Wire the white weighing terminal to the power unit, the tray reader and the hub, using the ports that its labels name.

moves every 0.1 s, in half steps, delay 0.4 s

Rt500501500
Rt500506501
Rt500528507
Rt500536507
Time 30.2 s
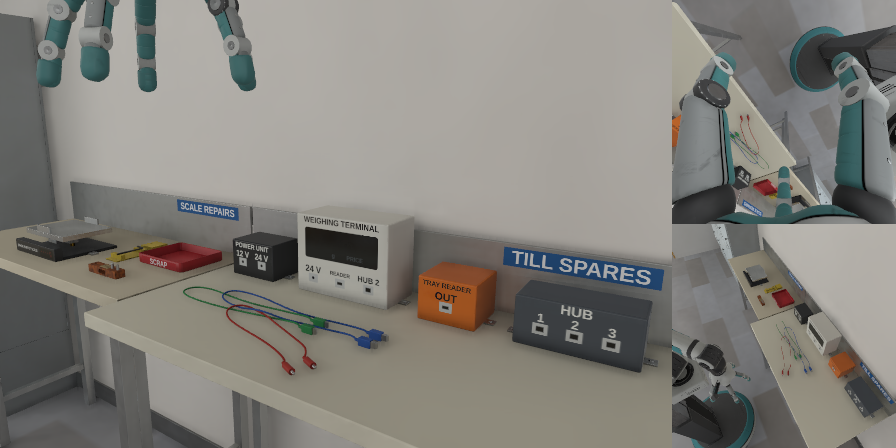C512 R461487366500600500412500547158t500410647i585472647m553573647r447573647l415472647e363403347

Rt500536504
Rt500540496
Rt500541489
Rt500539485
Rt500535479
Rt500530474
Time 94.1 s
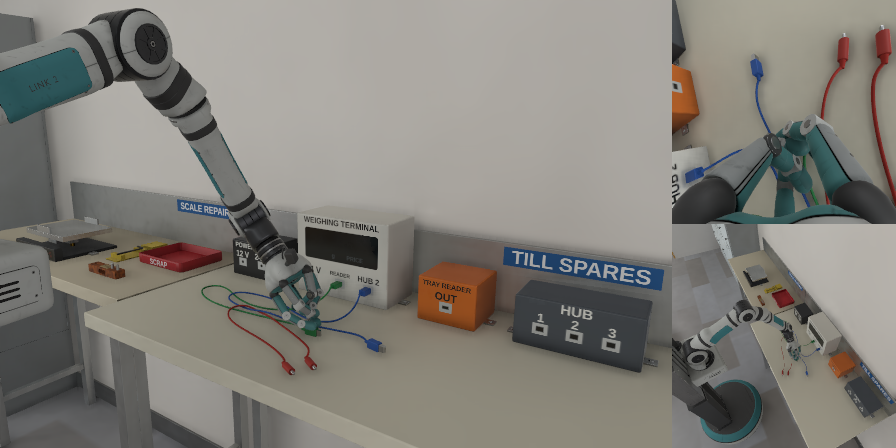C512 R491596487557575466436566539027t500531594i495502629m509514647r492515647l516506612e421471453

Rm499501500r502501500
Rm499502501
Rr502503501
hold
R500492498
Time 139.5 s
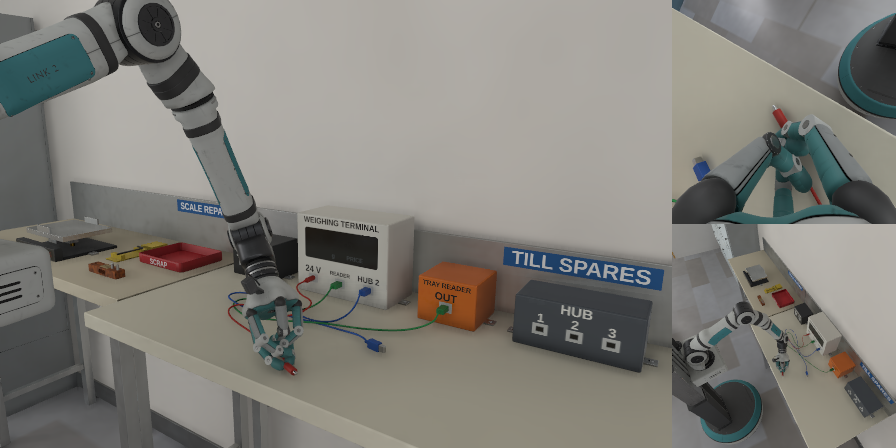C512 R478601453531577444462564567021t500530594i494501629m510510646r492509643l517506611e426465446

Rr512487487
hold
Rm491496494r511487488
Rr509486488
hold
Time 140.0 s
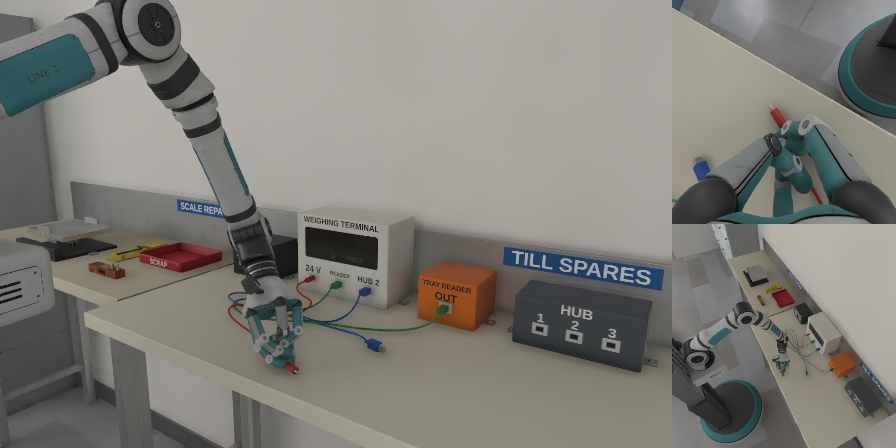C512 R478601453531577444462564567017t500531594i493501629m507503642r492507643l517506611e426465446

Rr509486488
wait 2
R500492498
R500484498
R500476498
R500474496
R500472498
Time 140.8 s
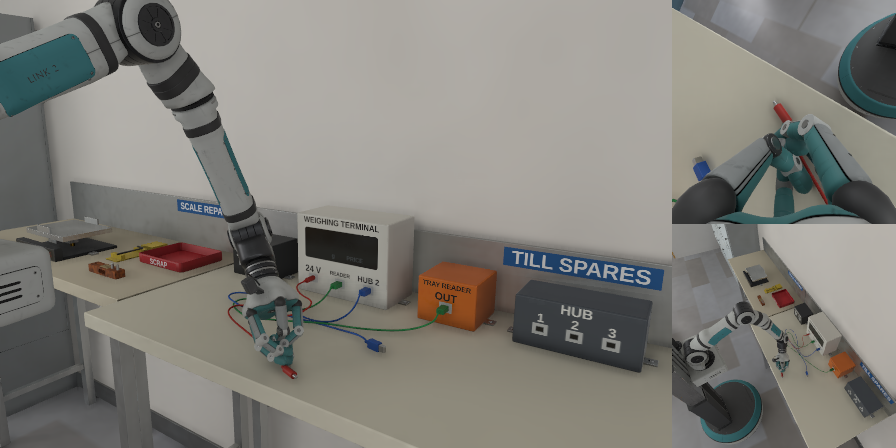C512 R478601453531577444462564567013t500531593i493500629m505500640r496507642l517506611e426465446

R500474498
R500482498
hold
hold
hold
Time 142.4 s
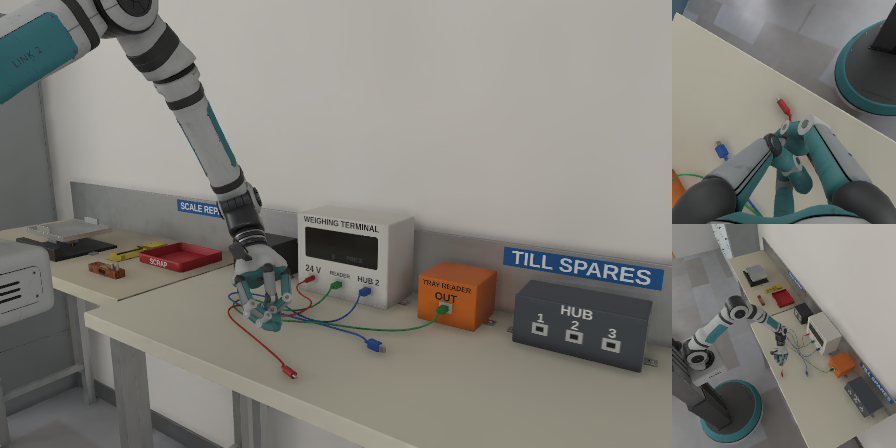C512 R473588459531577444462564567013t500530593i493500629m505500640r496507642l517506611e420457444

hold
hold
hold
hold
hold
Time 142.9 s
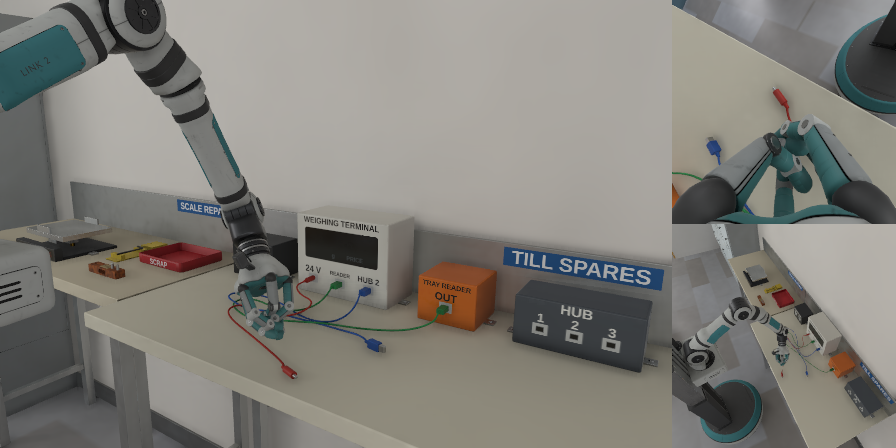C512 R473592461531577444462564567013t500531594i493500629m505500640r496507642l517506611e421461447

Rm502510506r498503503
Rm504513504r491511505
hold
Rm505511502
Rm505509503
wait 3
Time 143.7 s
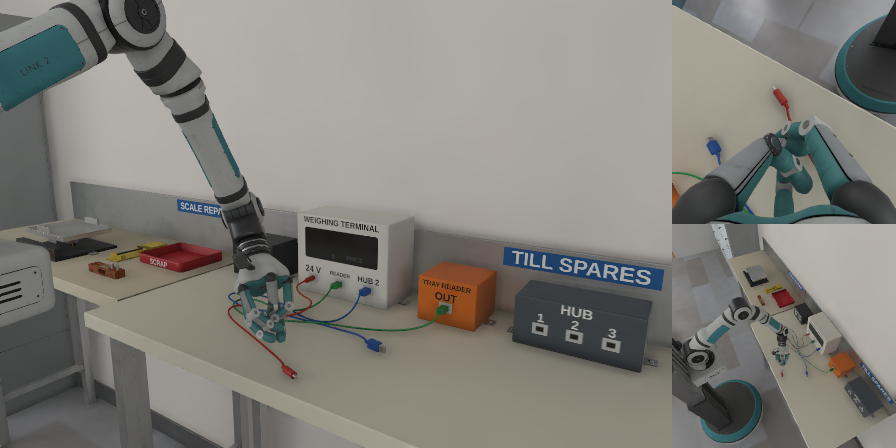C512 R473592461531577444462564567026t500531593i494502629m508511644r488516646l517506611e421461447

hold
R505504488500496500500
R510508475500492500500
R515512463500490500500
R516514456502488500500
R516514460502488500500
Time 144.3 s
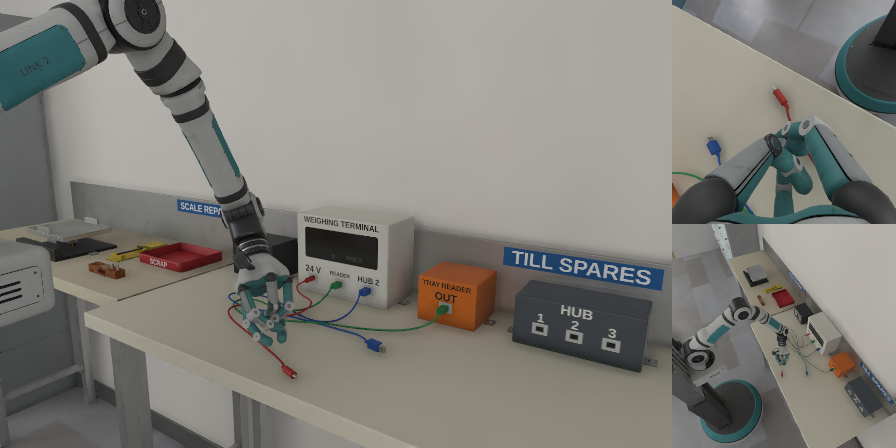C512 R473592461531577444462564567034t500531593i494502629m513518647r487518647l517506611e421461447

R513510469500490500500
R508512481
R503516490500498500500
R503514494
R503510494
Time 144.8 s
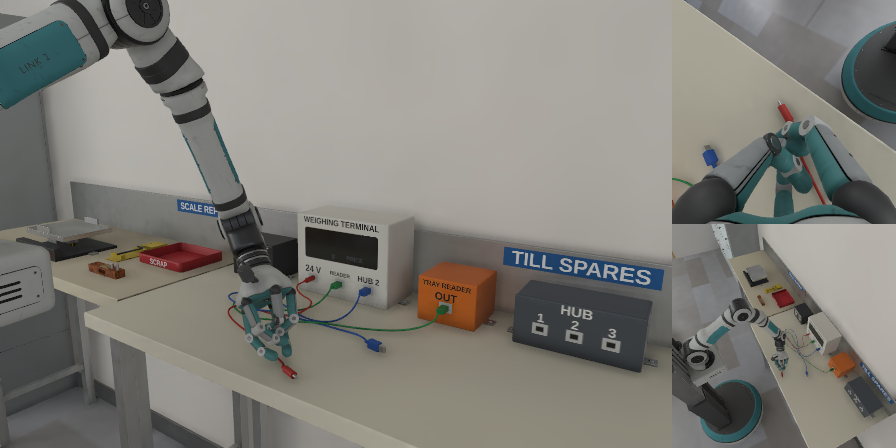C512 R477595453536577448456563563034t500531594i494502629m513518647r487518647l517506611e423459444

R502508496
R502508496
R502506496m501501500r500501500
Rm502503501r500503501
Rm502505502r499506502
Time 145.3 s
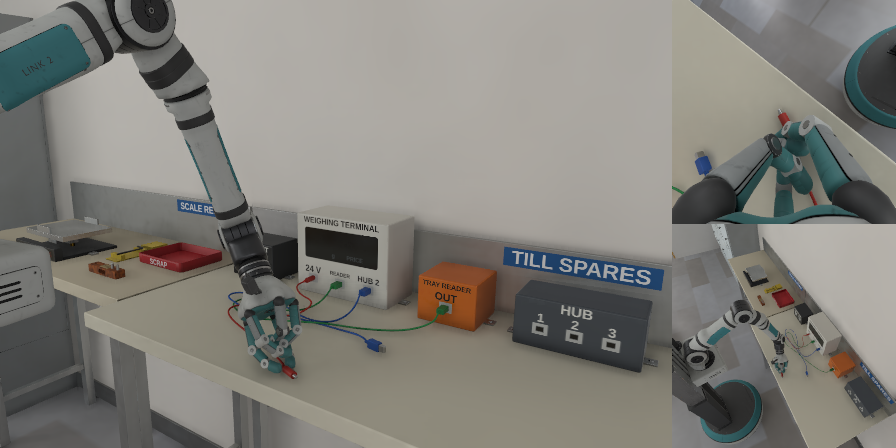C512 R478599450537577448454564562034t500531593i494502629m513518647r487518647l517507611e425461444

Rm503508503r498508503
Rm493494500r507494500
Rm492491498r508491498
Rr507492497
Rm495498499r505497499
Rm496501501r504501500
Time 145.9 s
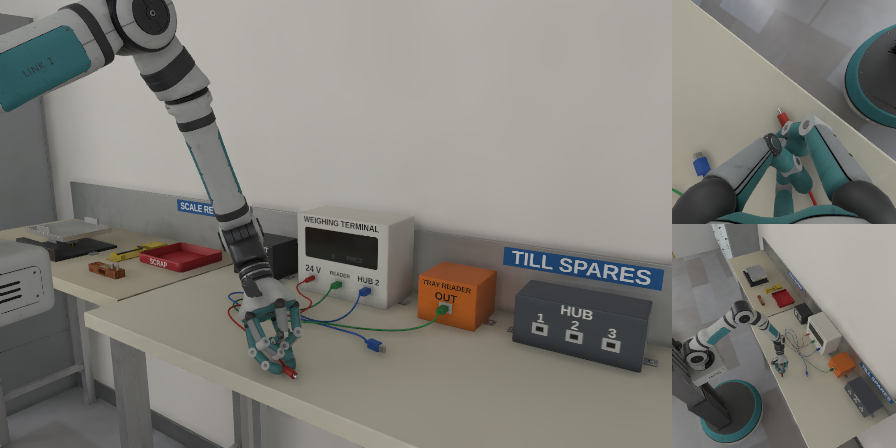C512 R479600450537577449454564562031t500531593i494502629m513516645r488516645l517506611e426462444

Rm495501501r505500500
Rm495499500r505498499
hold
hold
hold
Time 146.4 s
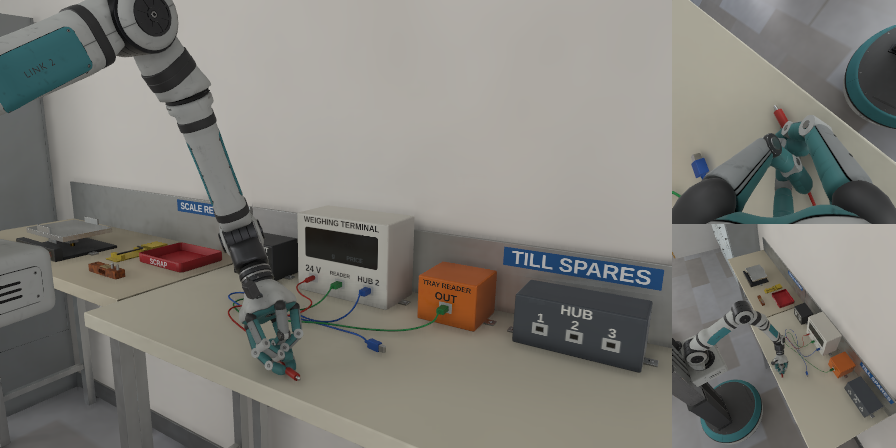C512 R479601450537577449454564562023t500531593i494502629m510510646r491510646l517507611e426462444

hold
Rm493494496r508492495
Rm488487489r512486488
Rm488488490r512487489
Rm489493493r512490491
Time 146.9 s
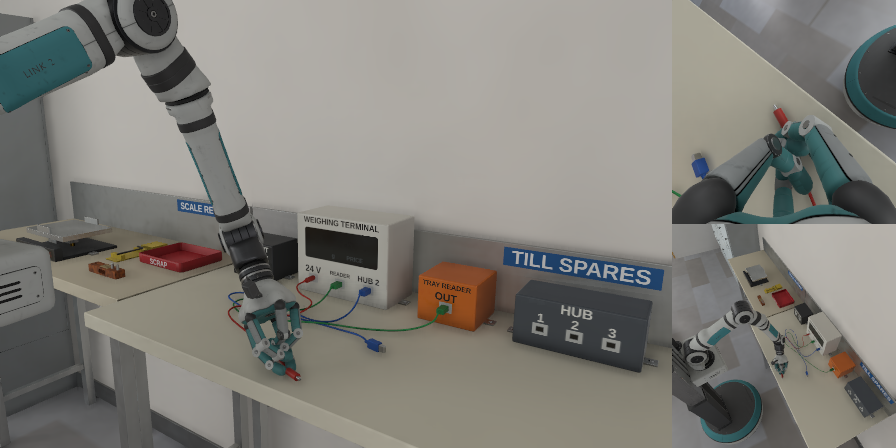C512 R479600450537577448454564562022t500531593i494502629m509510648r491510647l517507611e426462444

Rm490495494r512490490
hold
hold
Rm491496494
hold
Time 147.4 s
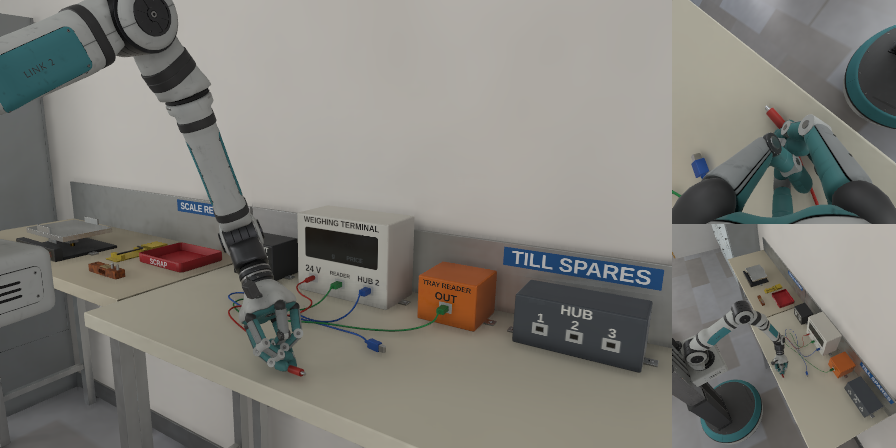C512 R479600450537577448454564562016t500531594i493501629m507501643r491506645l517506611e426462444

hold
R500492498
R500484498
R500478498
R500474498
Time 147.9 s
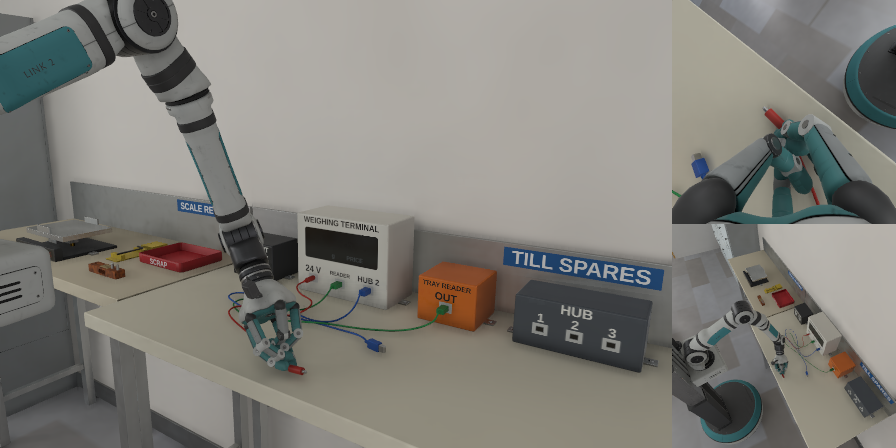C512 R479600450537577448454564562016t500531593i493501629m507500643r491505645l517506611e426462444

R500472498
R500472498
R500482498
hold
hold
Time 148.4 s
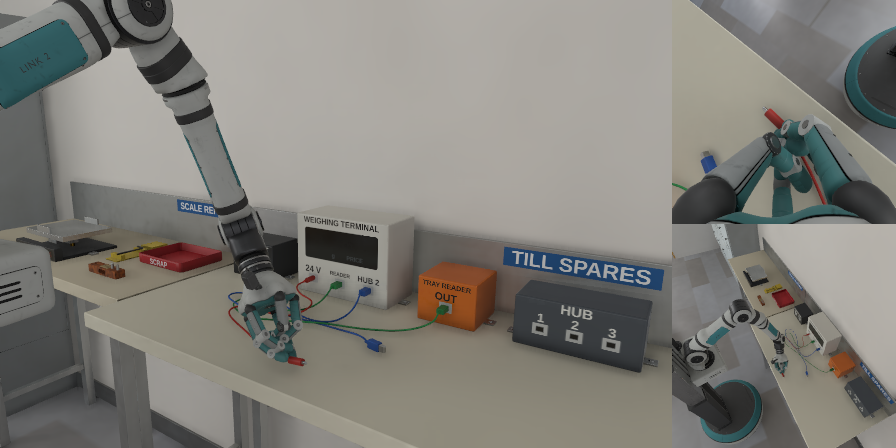C512 R479596450538577449454564562016t500531594i493501629m507500642r491505645l517506611e425459443

hold
R500472498
R500448498
R500438498
R500448496
R500468498
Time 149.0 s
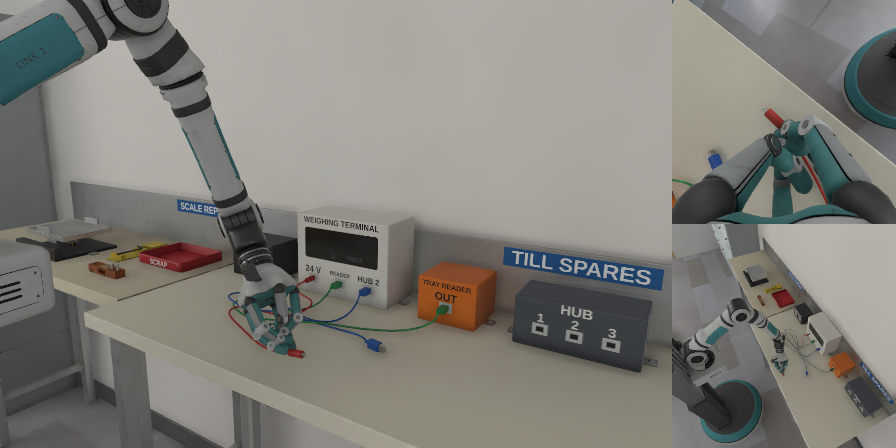C512 R479593450537577448454564562016t500531593i493501629m507500642r491505645l517506611e424456441

hold
hold
hold
hold
B500504500
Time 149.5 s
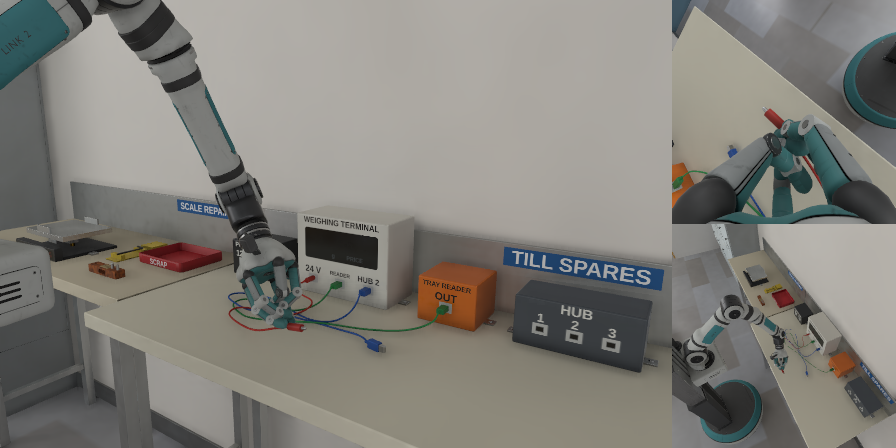C512 R479581450537577449454563562016t500531593i493501629m507500642r491505645l517506611e420448436

B502517500
B504533500
B506543500
B506542500
B504531500
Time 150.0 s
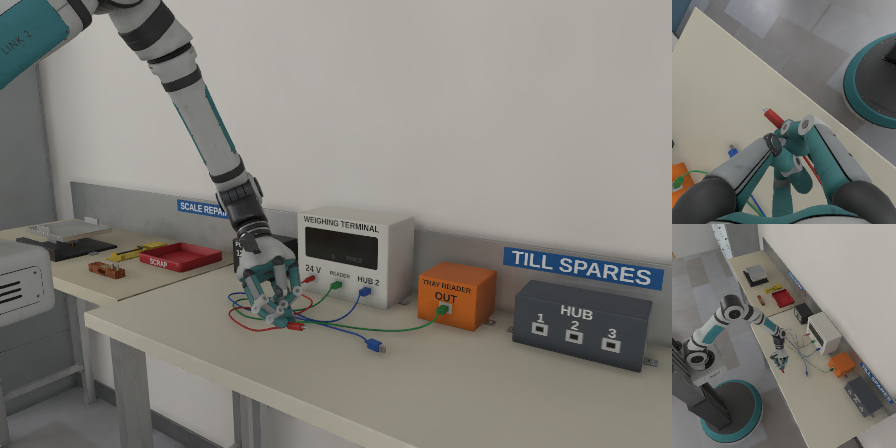C512 R478581450537577449454564562016t500531594i493501629m507500642r491505645l517506611e420448437

B502514500
hold
hold
hold
hold
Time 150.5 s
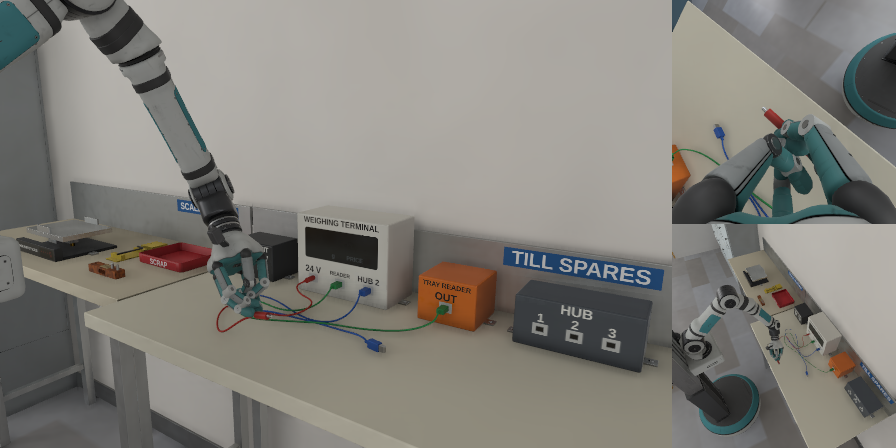C512 R462581462538577448455564562016t500531593i493501629m507499642r491505645l517506611e404448448

hold
hold
hold
hold
hold
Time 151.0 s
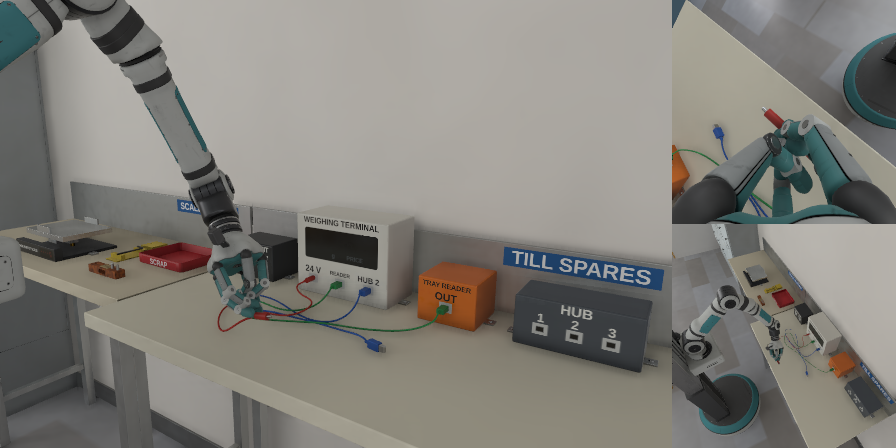C512 R463581461537577449454564562016t500531594i493501629m507499642r491505645l517506611e404448448

R495492514498492500500
R489486533496484500500
R483484552494474503500
R480488562494468503500
R476490570492464503500
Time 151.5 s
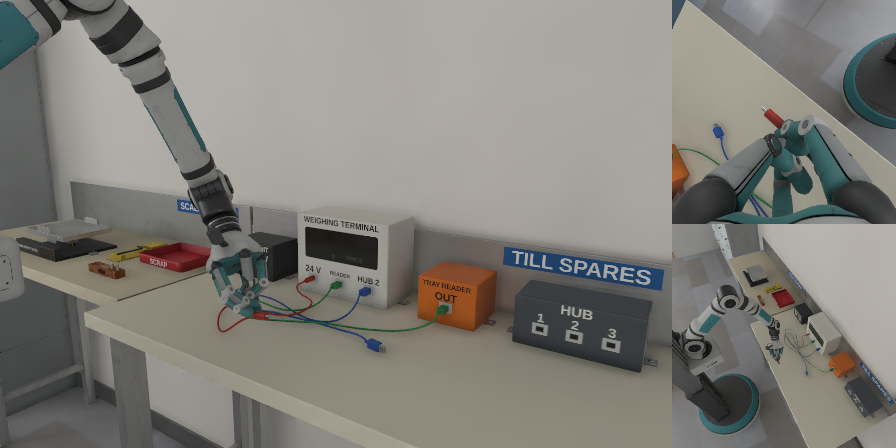C512 R463581461537577448454564562016t500531593i493501629m507499642r491505645l517506611e404448448

R477494572492462503500
R477496574492462503500
R477498574492462503500
R477498576492462503500
R477500576492464503500
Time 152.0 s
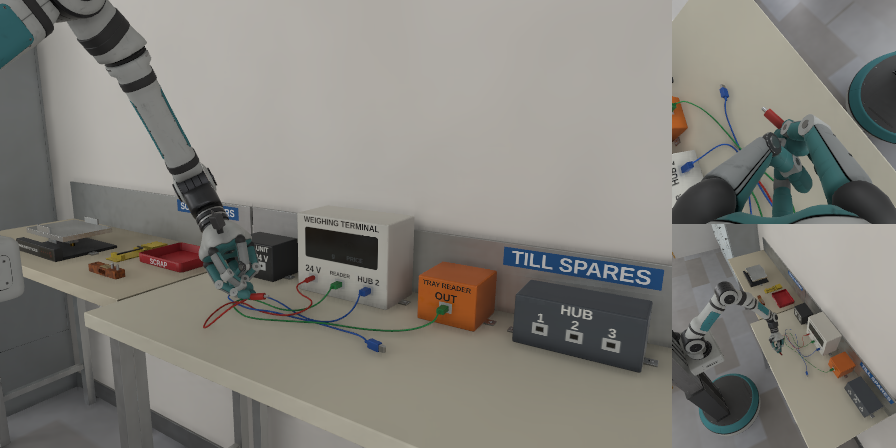C512 R459578476548575454440566546016t500531594i493501629m507499642r491505645l517506611e398448452

R475502577492464503500
R475504577492462503500
R477504576494462503500
R477506578494462503500
R477508578492462503500
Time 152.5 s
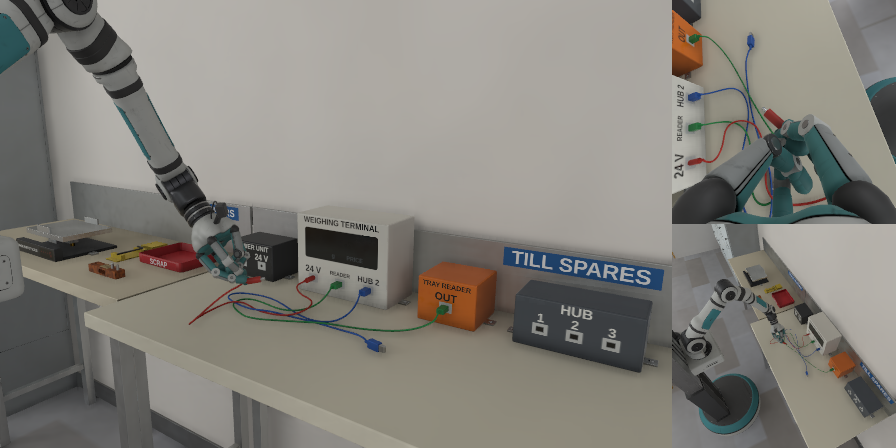C512 R452578499560573468427567514016t500531593i493501629m507499642r491505645l517506611e391452459

R477510578492462505500
R479510580492464505500
R479512580492464503500
R479516580492462503500
R481518582494462503500
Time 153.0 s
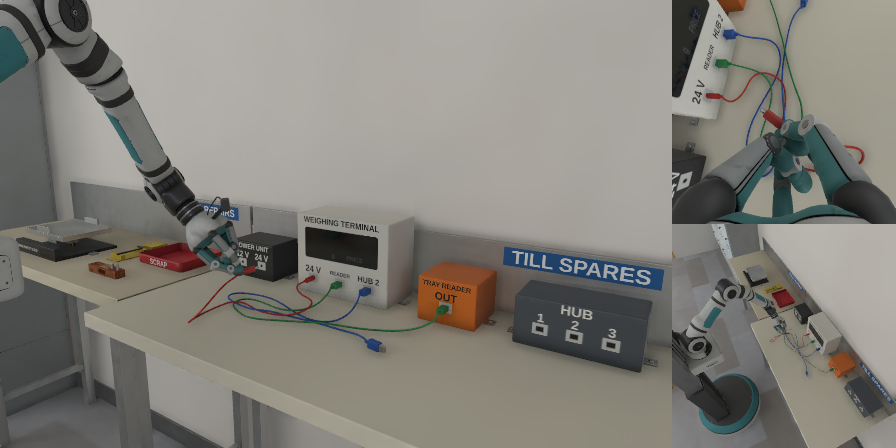C512 R446580521567573485425564483016t500531593i493501629m507499642r491506645l517506611e385457465

R485522582494462503500
R488526583494462503500
R493526577494468503500
R500526566496474502500
R507524550498484502500
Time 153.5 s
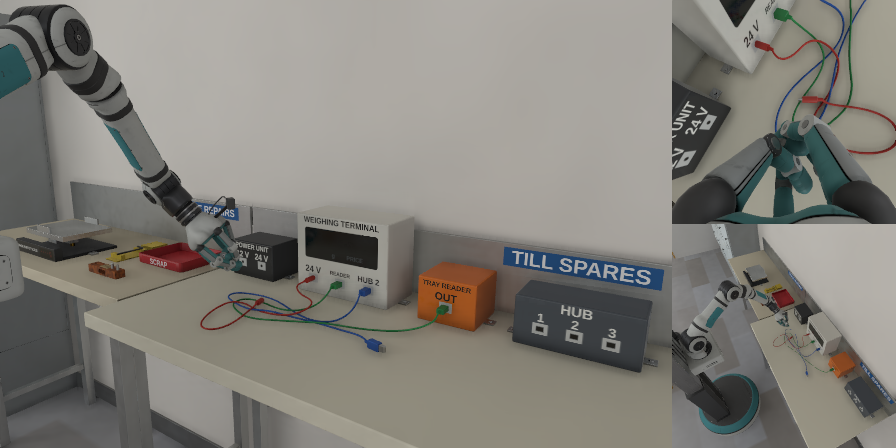C512 R441584544567575502434560454013t500531593i493500629m505499641r495506644l517506611e382465471

R509518533
R510510519
R507506509
hold
hold
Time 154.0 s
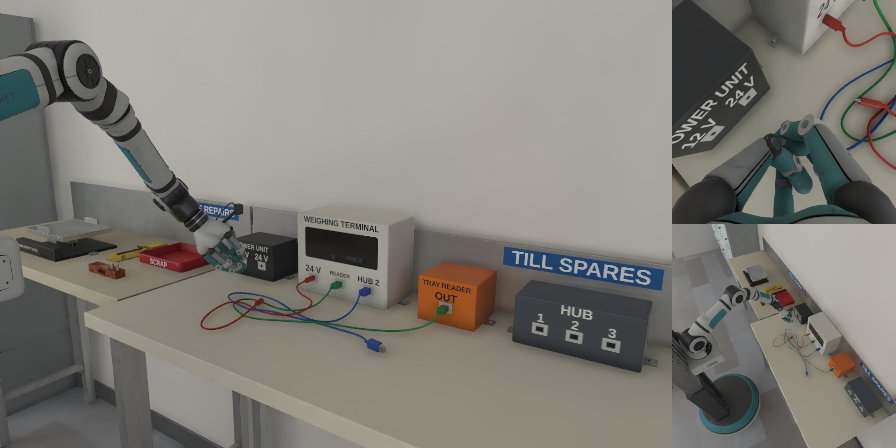C512 R440592563563576513446556437013t500531593i493500629m505499641r495506644l517506611e382478477

hold
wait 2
R490484483
R479468466
R467452451
R465450443
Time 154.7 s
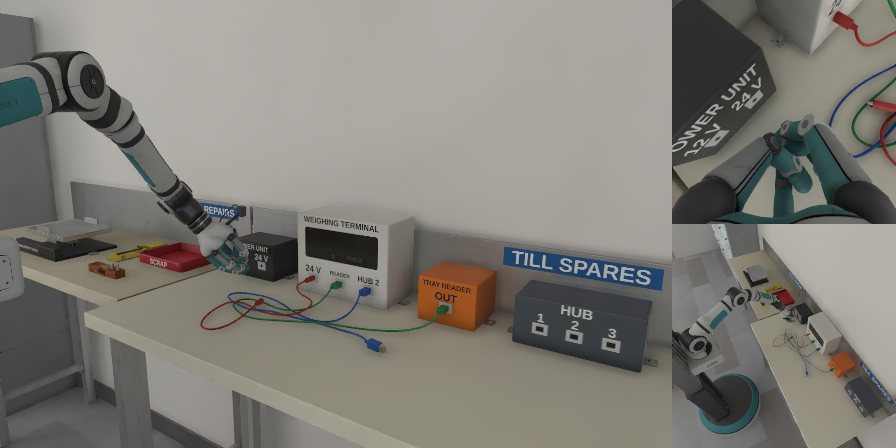C512 R441593565563576514446556438013t500531594i493500629m505499641r495506644l517506611e383482478

R467456449
R476468462
R488482479
hold
hold
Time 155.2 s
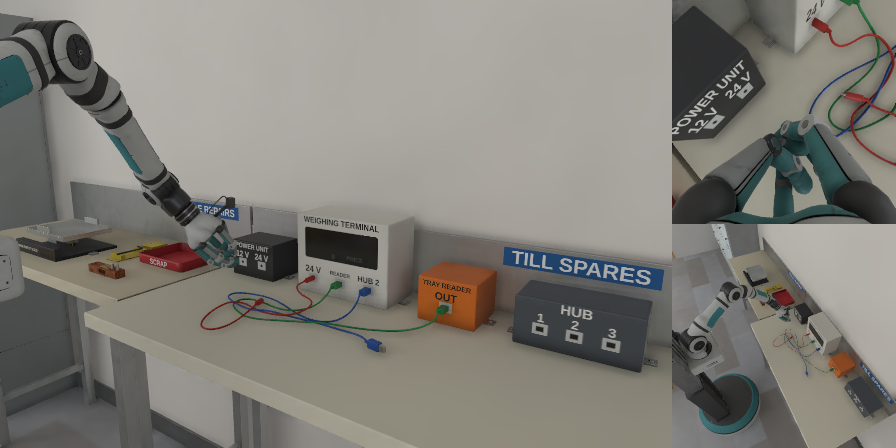C512 R436586558563576514446557438013t500531593i493500629m505499641r495506644l517506611e380468473

hold
B500501500
B501510500
B503525500
B505538500
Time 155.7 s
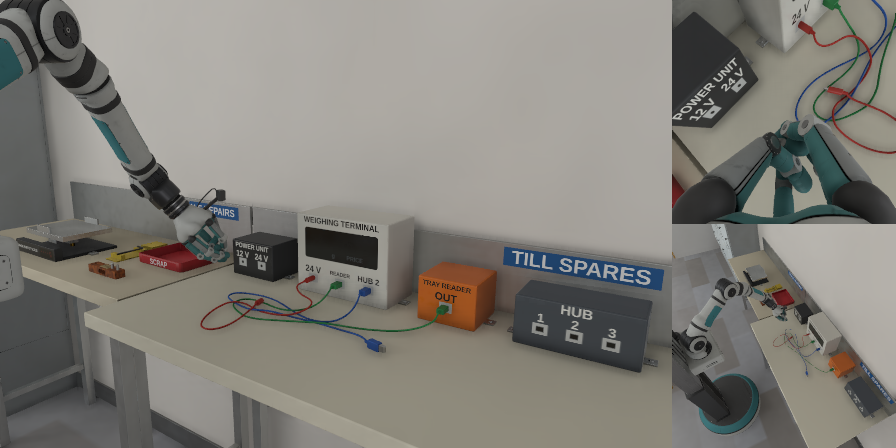C512 R431581551563576514446556438013t500531594i493500629m505499641r495506644l517506611e378462470

B506544500
B505539500
B503525500
hold
hold
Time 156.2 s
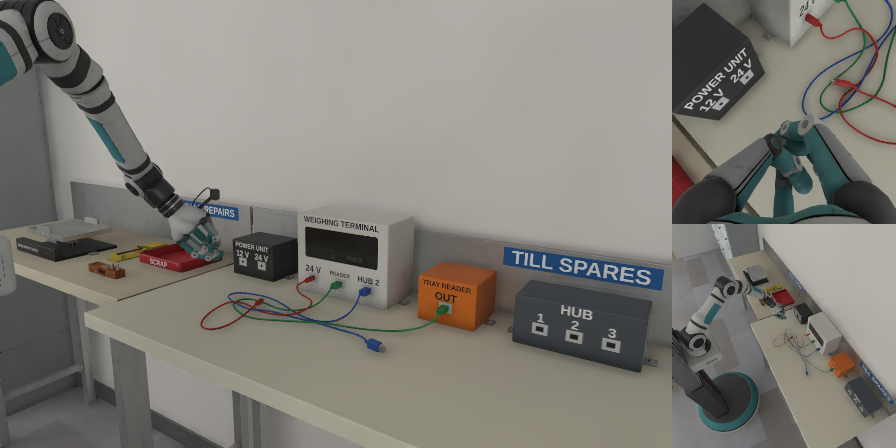C512 R425581556563576514445556438013t500531593i493500629m505499641r495506644l517506611e371462476

hold
hold
hold
hold
hold
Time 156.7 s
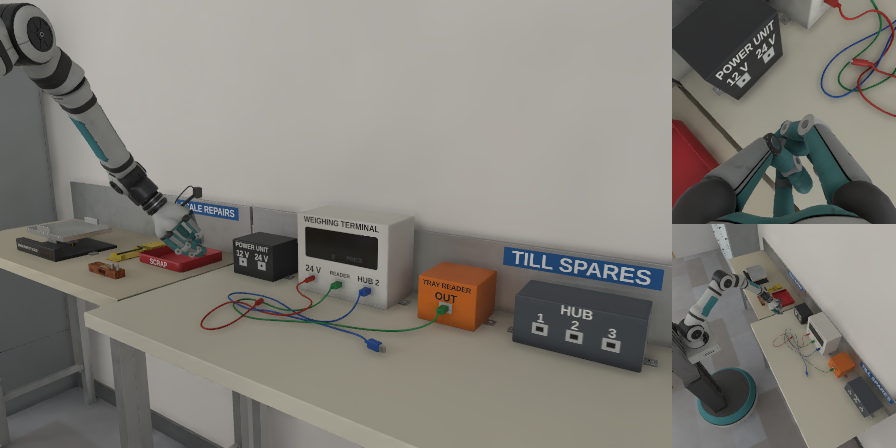C512 R415581563563576514445556438013t500531593i493500629m505499641r495506644l517506611e362462482

hold
R507496489498492500500
R512494483494484501500
R520490476492476501500
R524490472490470501500
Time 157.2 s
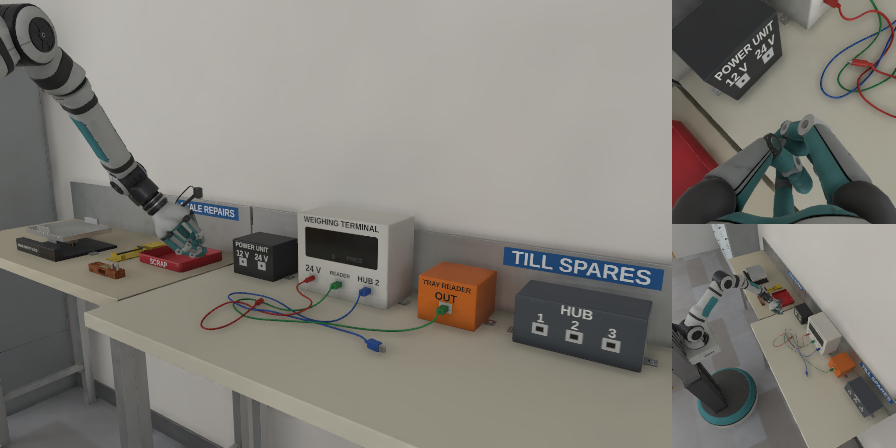C512 R415581563563576514446556438013t500531593i493500629m505499641r495506644l517506611e361462482

R527492467490466501500
R529492465490464503500
R531492463490464503500
R531492461490466503500
R534496457490466505500
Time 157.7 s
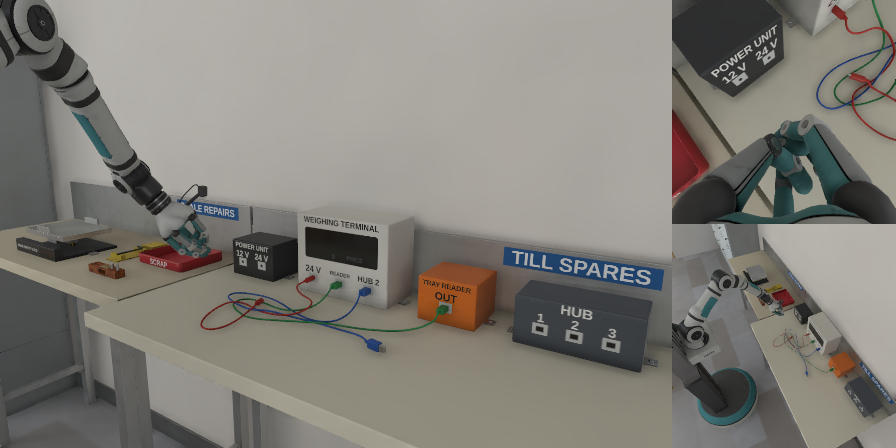C512 R418580559560577519457552427013t500531593i493500629m505499641r495506644l517506611e364457478

R540496452495466507500
R551498441501474514500
R562500430510484523500
R566502428516496527500
R562508430519504528500
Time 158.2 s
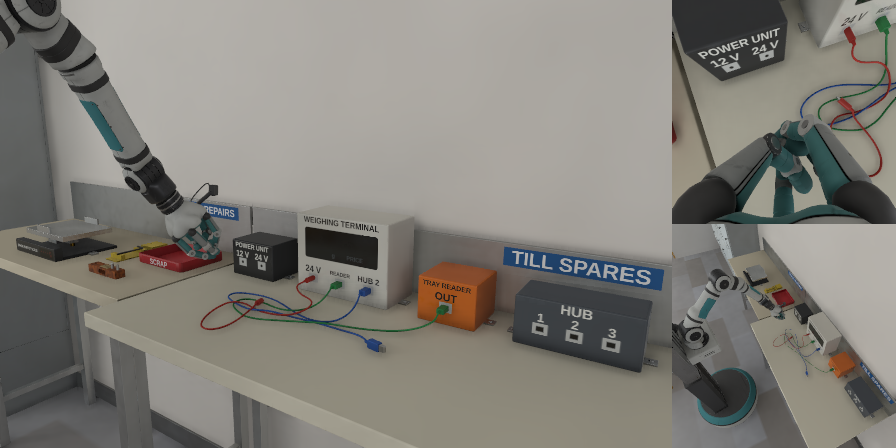C512 R426579550550581530482544412013t500531594i493500629m505499641r495506644l517506611e371449470

R562518430519504528500
R562526428518498526500
R553532439516490519500
R538532454511484511500
R524532472507486505500
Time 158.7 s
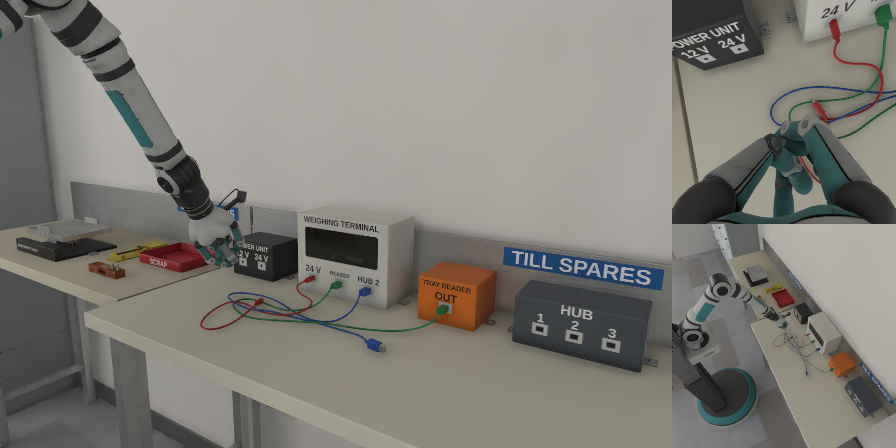C512 R441580533530585543483549414013t500531593i493500629m505499641r495506644l517506611e385445457

R514528483
R507520491
R502512496498500500500
hold
hold
